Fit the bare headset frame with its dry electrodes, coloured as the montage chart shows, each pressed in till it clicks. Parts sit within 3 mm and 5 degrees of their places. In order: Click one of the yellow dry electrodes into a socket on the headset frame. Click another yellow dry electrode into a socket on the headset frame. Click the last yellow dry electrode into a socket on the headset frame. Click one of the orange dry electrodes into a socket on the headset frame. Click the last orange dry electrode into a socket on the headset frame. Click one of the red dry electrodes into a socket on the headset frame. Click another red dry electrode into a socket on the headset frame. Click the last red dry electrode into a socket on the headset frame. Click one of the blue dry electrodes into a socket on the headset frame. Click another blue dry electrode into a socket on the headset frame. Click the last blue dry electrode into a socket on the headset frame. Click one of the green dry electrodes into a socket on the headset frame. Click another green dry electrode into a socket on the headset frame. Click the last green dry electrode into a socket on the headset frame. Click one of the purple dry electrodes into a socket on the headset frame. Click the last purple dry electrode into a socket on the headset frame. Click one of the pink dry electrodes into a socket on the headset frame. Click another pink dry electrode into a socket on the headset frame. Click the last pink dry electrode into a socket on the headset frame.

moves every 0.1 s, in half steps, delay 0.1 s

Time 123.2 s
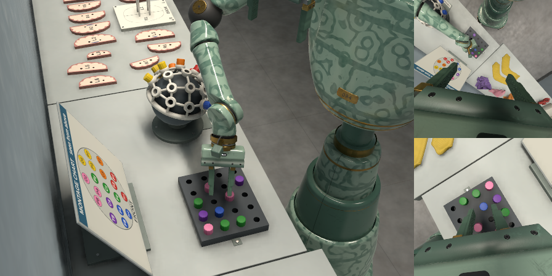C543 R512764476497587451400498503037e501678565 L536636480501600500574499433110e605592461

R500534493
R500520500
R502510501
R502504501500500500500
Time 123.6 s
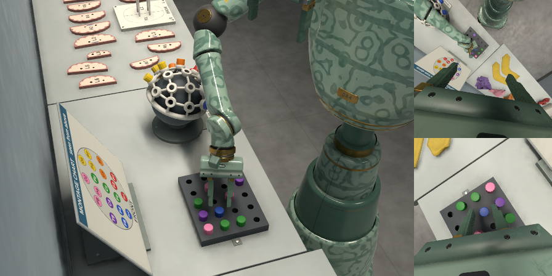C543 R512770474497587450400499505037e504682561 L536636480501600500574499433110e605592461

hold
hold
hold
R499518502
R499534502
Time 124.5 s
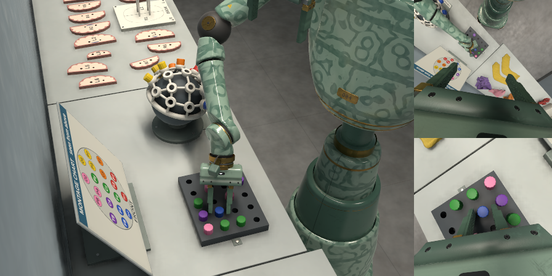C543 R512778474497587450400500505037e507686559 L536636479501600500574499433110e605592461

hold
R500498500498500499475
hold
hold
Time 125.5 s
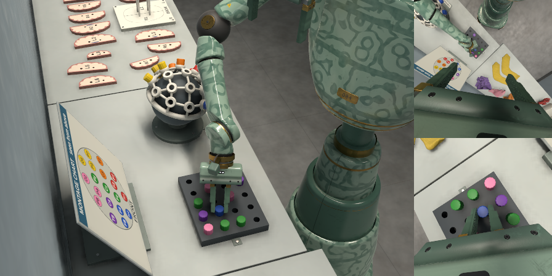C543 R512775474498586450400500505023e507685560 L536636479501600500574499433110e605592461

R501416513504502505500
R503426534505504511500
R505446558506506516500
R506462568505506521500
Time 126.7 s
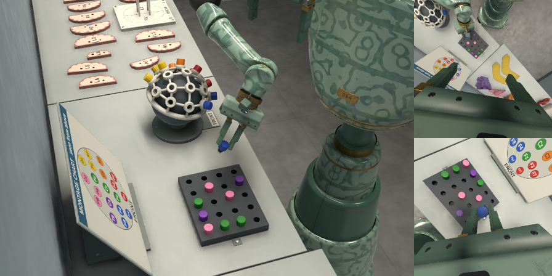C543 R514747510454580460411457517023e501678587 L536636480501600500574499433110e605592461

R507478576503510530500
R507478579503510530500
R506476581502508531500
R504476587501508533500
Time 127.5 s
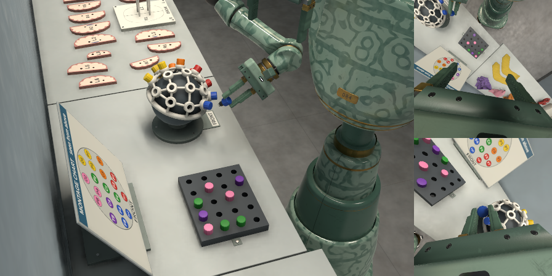C543 R517736546419551470442422525023e511683607 L536636480501600500574499433110e605592461

R486496588501506523500
R474510560
R469518530
R476514510502500501500
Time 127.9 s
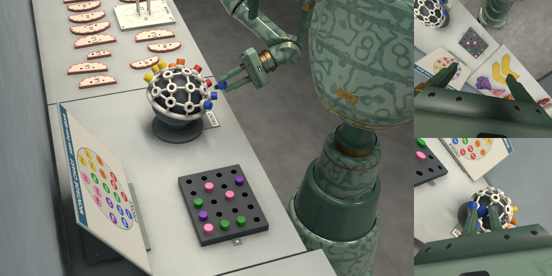C543 R513736562412540473454415526023e514679616 L537636480501600500574499433110e605592461

R488508503
R496504502500500500500
hold
hold
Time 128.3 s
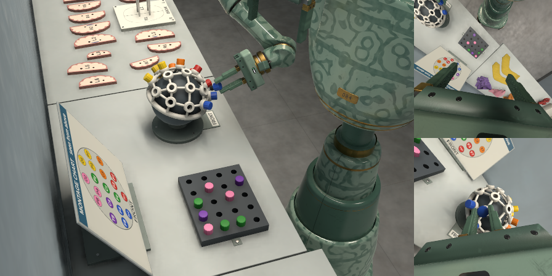C543 R511738563412539473454415526023e512677616 L537636480501600500574499433110e605592461

hold
hold
R493502500
R485508504
R478512507
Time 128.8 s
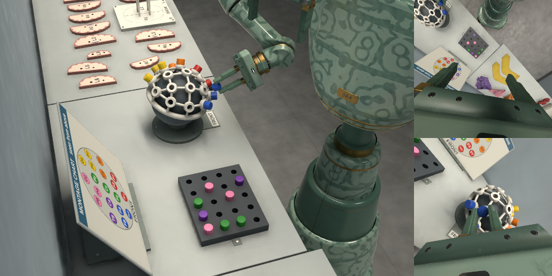C543 R509739563412539473454415526023e512677616 L537636480501600500574499433110e605592461

R475514507
R475516507
R475516507
R475514507
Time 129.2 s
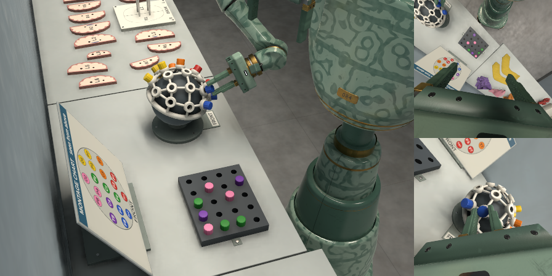C543 R504742564412539473454415525023e511675616 L537636480501600500574499433110e605592461

R477514508
R475514507
R477514508
R487508505
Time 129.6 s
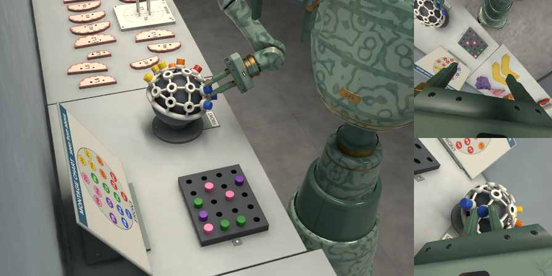C543 R503743564412539471454415526023e510674616 L538636479500600500574500433110e605592461

R496502502
R499502502
hold
hold
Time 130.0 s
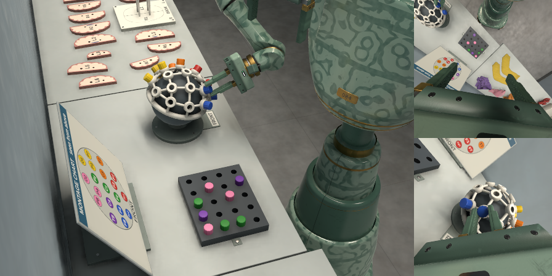C543 R503743564412539472454415526023e510674616 L536636480501600500574499433110e605592461

hold
R499500502500502500510
R499500502500502500513
hold
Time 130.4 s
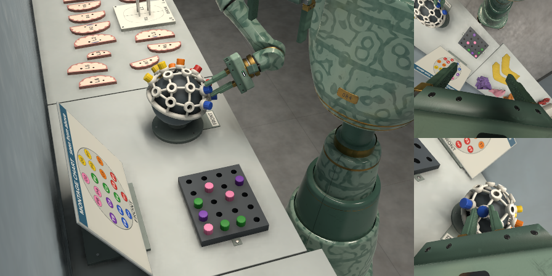C543 R503743564412539472454415526036e510674616 L536636480501600500574499433110e605592461

R506496499
R521486495
R537478487e503514495
R550476464498500496500
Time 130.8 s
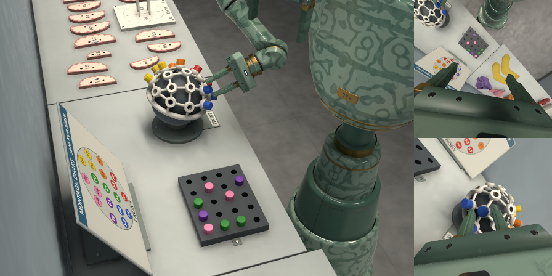C543 R506741564412539473454415526036e511675616 L536636480501600500574499433110e605592461

R556478439494502488500
R542494417490504480500
R524510401486506475500
R514520394484508471500
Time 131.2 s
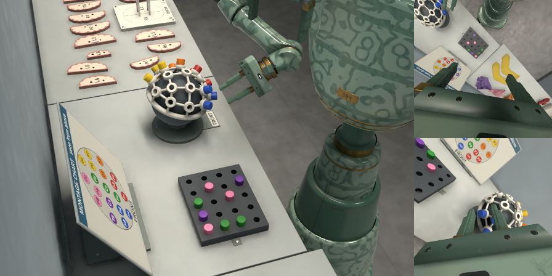C543 R516738549416547472446422532036e513683611 L537636480501600500574499433110e605592461

R514522394480508469500e494532432
R516524396482508467500
R516524396483508468500
R516526396484508467500
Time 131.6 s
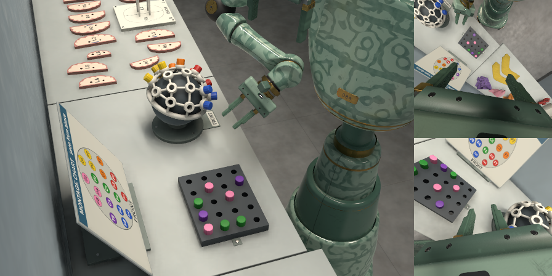C543 R518744526427561470433442545036e513691597 L536636480501600500574499433110e605592461

R514528397484510467500
R513528399484510467500
R515530400486510468500
R515532400487510466500
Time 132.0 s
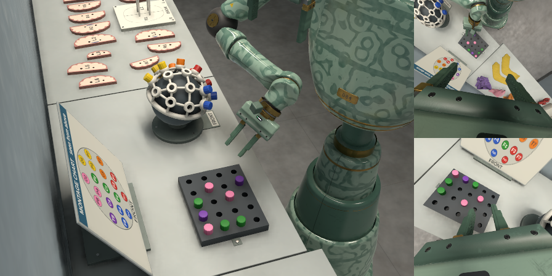C543 R521750503441574468425465556036e513695582 L536636480501600500574499433110e605592461

R515534400487510466500
R513536399487510466500
R512536400489510467500
R512538410493508475500
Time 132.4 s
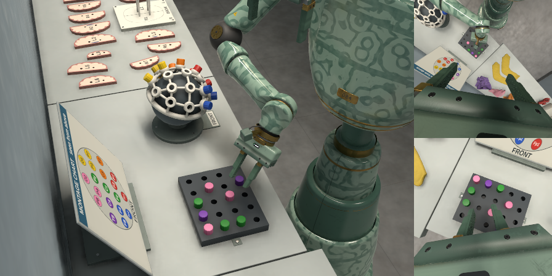C543 R524758481458584465425489565036e516697566 L536636480501600500574499433110e605592461

R510542424494506484500
R505544452496502492500
R502544480498500496500
R500534497
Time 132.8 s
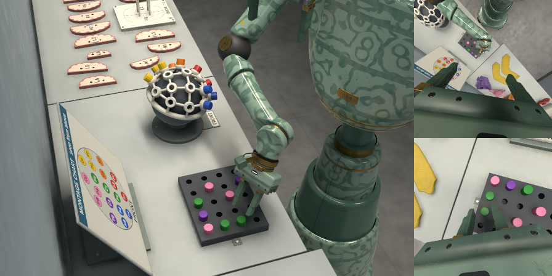C543 R526766467466587463426500568036e522698553 L537636479501600500574499433110e605592461

R499518502
R500508503
hold
hold
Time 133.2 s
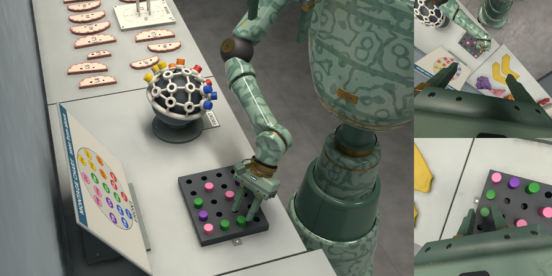C543 R526770467466587463426500568036e523699552 L536636480501600500574499433110e605592461

hold
hold
R500518503
R500536503
R500536503
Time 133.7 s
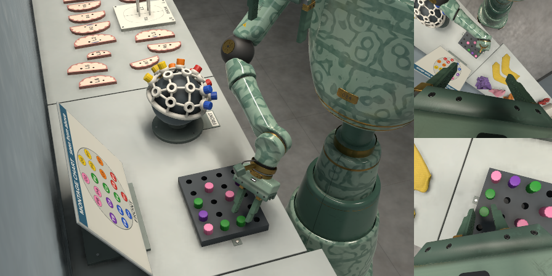C543 R526773467466587463426500568036e524699552 L536636480501600500574499433110e605592461

R500526500
R500512500
hold
hold
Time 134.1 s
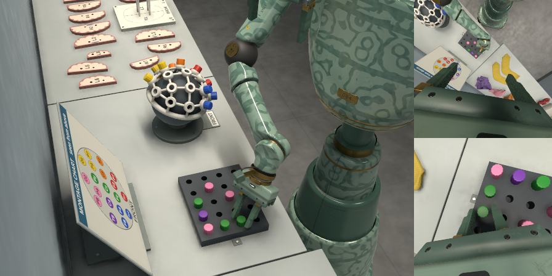C543 R526778467466587463426500568036e526700551 L536636479501600500574499433110e605592461

R500500500500500500475
hold
hold
hold
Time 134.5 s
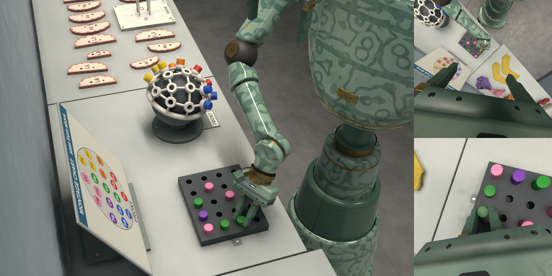C543 R526778467466587463426500568023e526700551 L536636480501600500574499433110e605592461

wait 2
R502476501
R500450503
R499426509499500502500e468482517
R499412519499500504500
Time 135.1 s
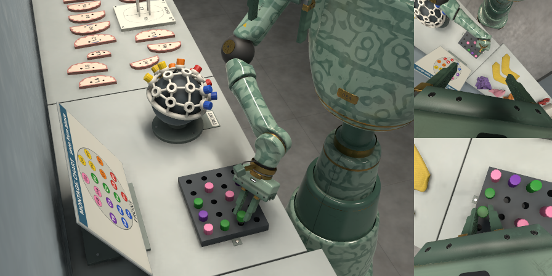C543 R526771468466587463426500568023e524699552 L537636479501600500574499433110e605592461

R496426546499500509500
R495448575496502512500
R493460596494502518500
R491462602494500523500
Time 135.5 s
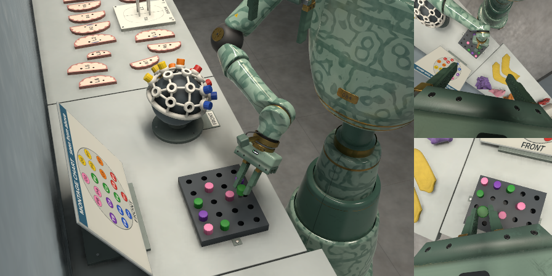C543 R525756479460583461427497568023e517697563 L536636479501600500574499433110e605592461

R492462605494500525500
R492464605493500527500
R490466606491500526500
R490466606491502526500
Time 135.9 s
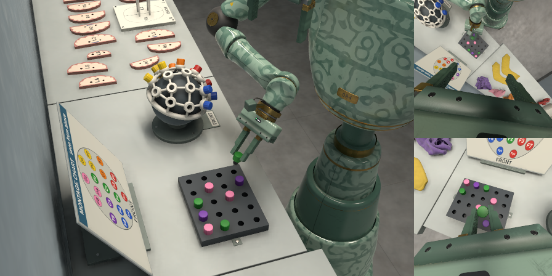C543 R523748502446572456428487568023e513695582 L536636479501600500574499433110e605592461

R492466607491502526500
R492466607493502527500
R492468607493500527500
R491470609491500526500
